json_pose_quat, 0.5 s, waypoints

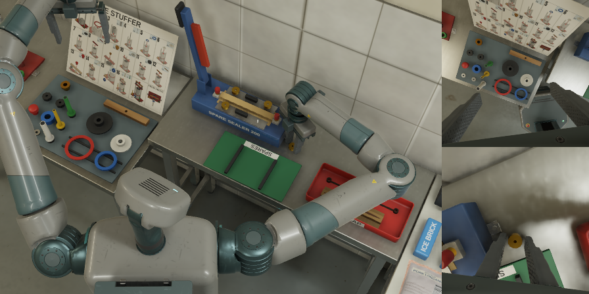R 530 -393 843, 0 0 -100, -87 -50 0, 35. L 681 230 1192, 0 0 -100, 0 -100 0, 128. Base. Camera -488 -181 2447, 53 1 -85, 0 -100 -2
{"right": {"position": [0.530, -0.393, 0.843], "rotation": [0.001, -0.866, 0.499, 0.000], "gripper": 0.035}, "left": {"position": [0.681, 0.230, 1.192], "rotation": [0.001, -1.000, -0.001, 0.001], "gripper": 0.128}, "base": [0.000, 0.000, 0.000]}

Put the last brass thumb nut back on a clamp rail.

{"right": {"gripper": 0.016}}
